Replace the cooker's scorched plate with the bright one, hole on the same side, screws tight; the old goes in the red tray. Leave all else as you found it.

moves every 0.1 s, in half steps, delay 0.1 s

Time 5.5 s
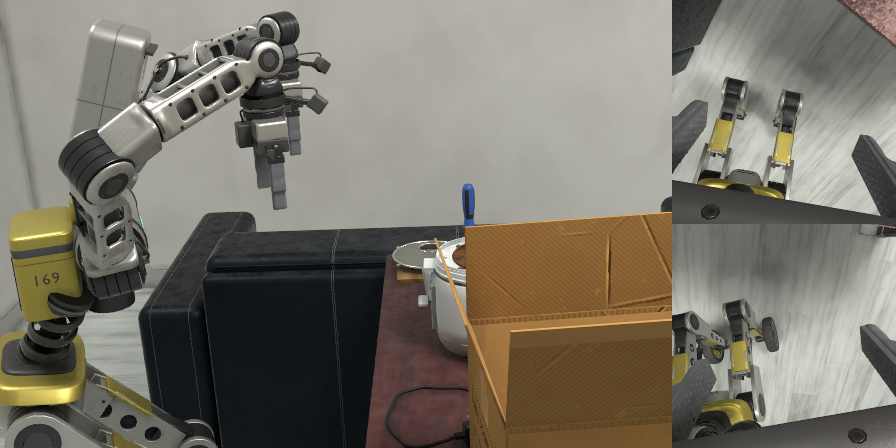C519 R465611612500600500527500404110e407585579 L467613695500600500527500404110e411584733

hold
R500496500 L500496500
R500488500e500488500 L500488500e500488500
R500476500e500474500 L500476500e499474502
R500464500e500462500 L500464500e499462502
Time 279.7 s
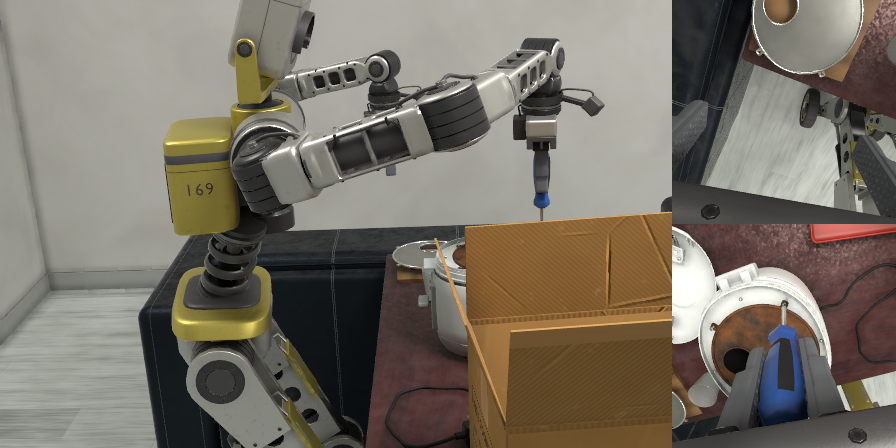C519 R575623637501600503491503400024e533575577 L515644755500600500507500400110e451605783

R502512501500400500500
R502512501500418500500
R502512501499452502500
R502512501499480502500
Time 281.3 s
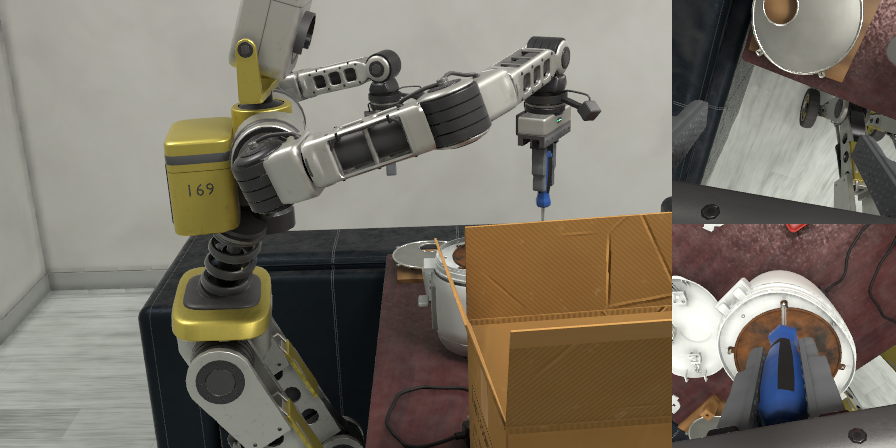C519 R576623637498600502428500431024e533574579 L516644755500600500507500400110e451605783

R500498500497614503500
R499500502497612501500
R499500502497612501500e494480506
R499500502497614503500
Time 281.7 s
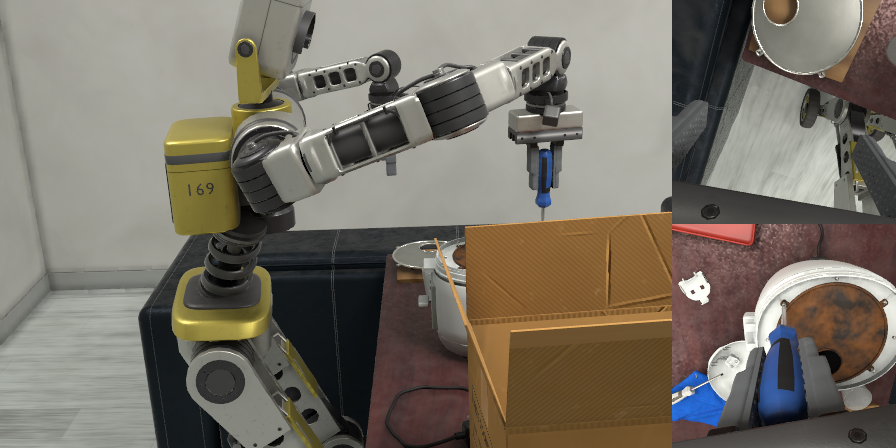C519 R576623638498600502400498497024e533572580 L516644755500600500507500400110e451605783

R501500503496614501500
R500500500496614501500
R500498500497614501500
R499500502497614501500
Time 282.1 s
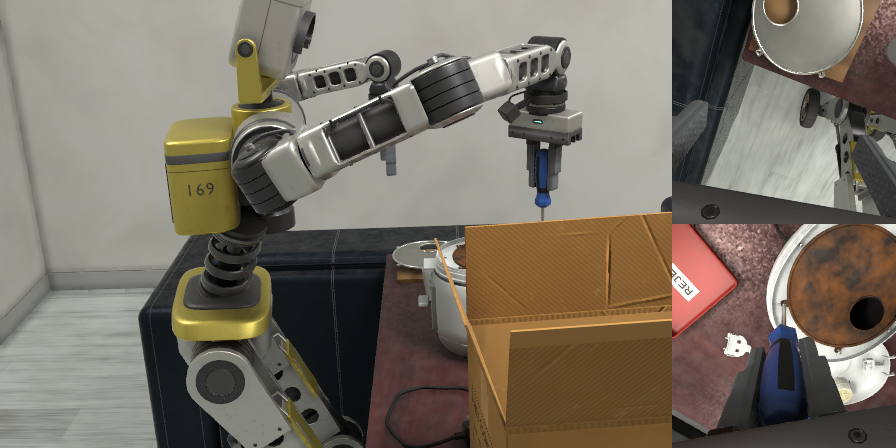C519 R576623638498600501432498573024e532568581 L516644755500600500507500400110e451605783

R499500504496612501500e493478515
R499500502496612501500
R502498501496614501500
R502500501496614501500
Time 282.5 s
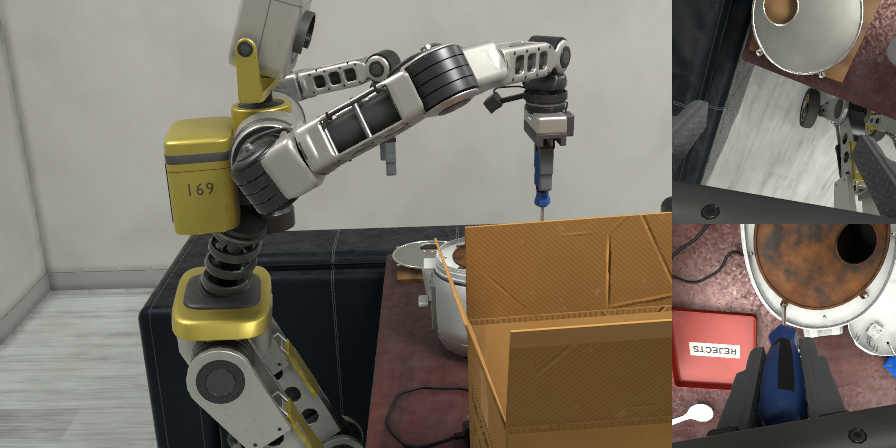C519 R576623638497600500509500600024e530564584 L516644755500600500507500400110e451605783

R501500503496614501500e490478518
R499500502496614501500
R499498502496612499500
R500500500496610499500
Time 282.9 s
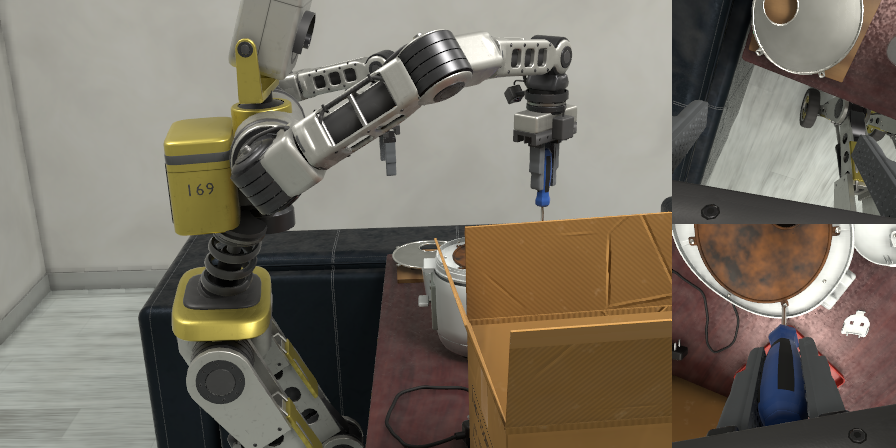C519 R576623639497600499586503551024e528558588 L516644755500600500507500400110e451605783

R502500501496600499500e499496504
R502502501498582499500
R501504498500548500500
R498506499500518500500
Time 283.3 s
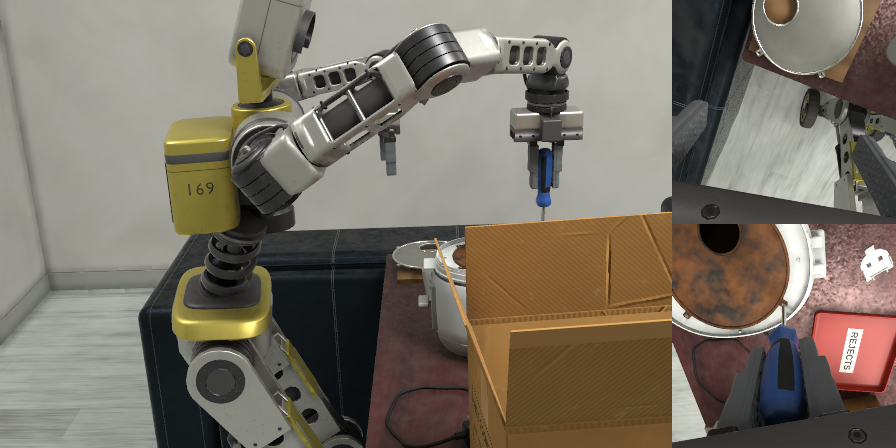C519 R577623639497600500600503497024e528558588 L516644755500600500507500400110e451605783

R498508499
R500512500
hold
R500514500
R500514500499498502500
hold
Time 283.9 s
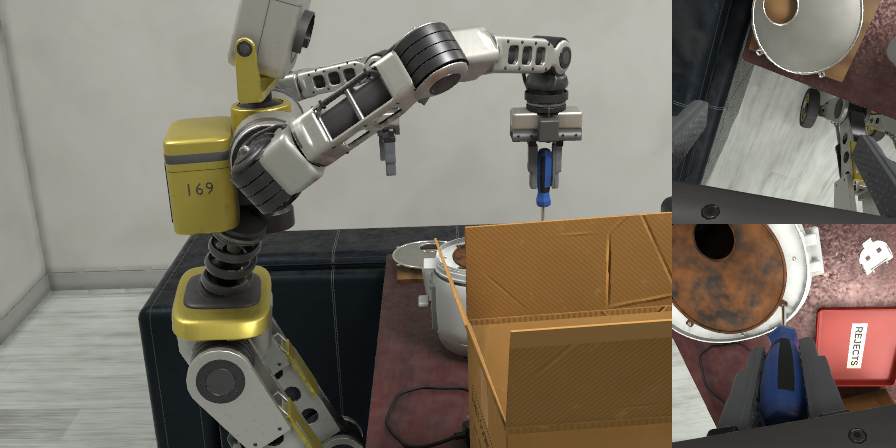C519 R576623639498600500600502493024e527557588 L515644755500600500507500400110e451605783

hold
R498514499499478502500
R498514499502462501500
R491514495502470494500
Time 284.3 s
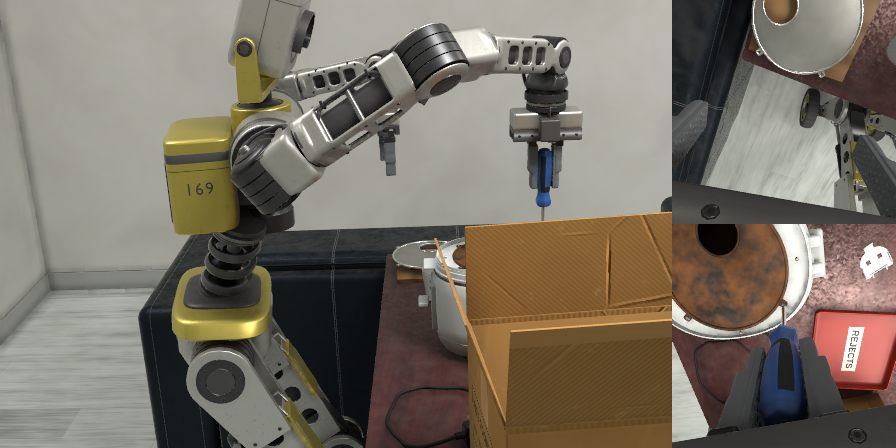C519 R576623639498600499600502503024e528558588 L515644755500600500507500400110e451605783

R485514495504484489500
R487514496503476490500
R496514499500458500500
R508514502495440509500
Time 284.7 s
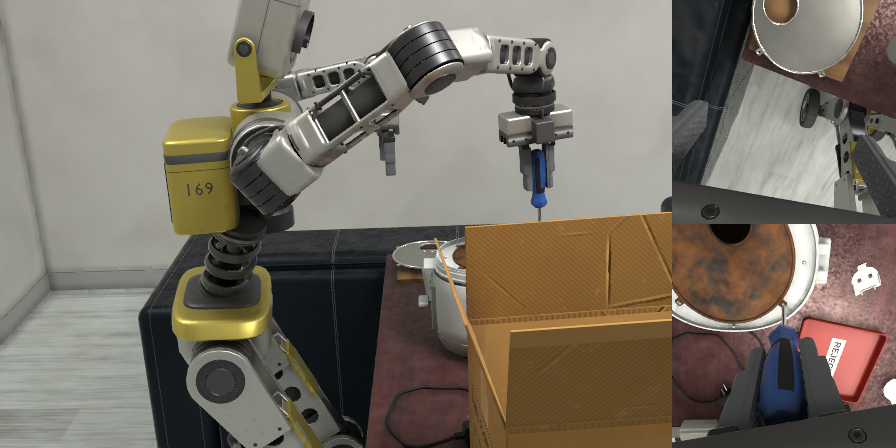C519 R574623638504600501597496526024e526557583 L515644755500600500507500400110e451605783

R513514506493426515500
R507514504495410509500
R500514500499396502500
R496514499502390501500e506516487
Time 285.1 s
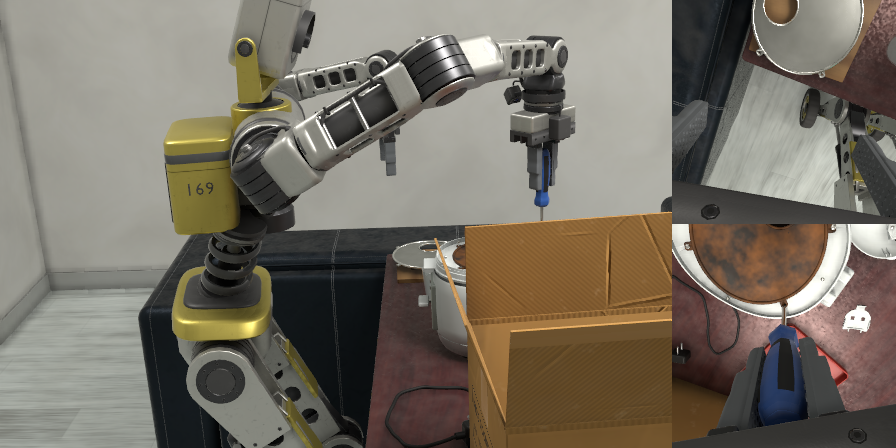C519 R575623639499600498563502577024e530562585 L515644755500600500507500400110e451605783

R496514499499388502500
R496512499499388502500
R496512499499390502500
R497512497500390500500
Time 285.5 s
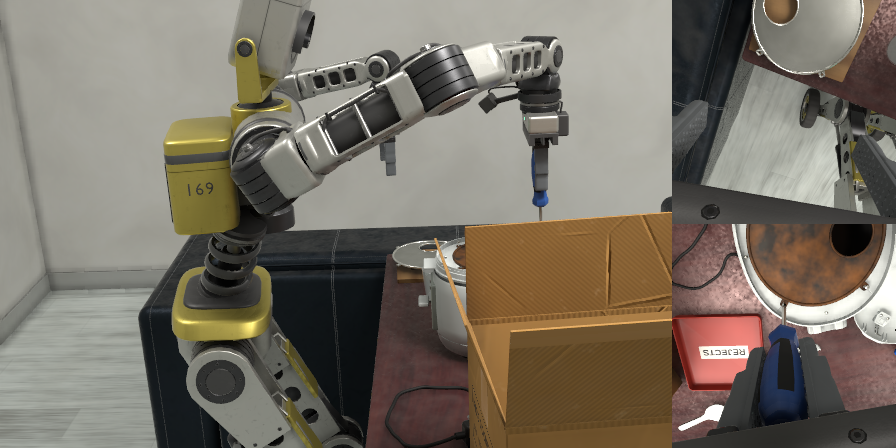C519 R575623639501600498499502600024e530564583 L515644755500600500507500400110e451605783

R497512497500388500500
R499512497499388502500
R499512497499388502500e504516489
R499512496499388502500
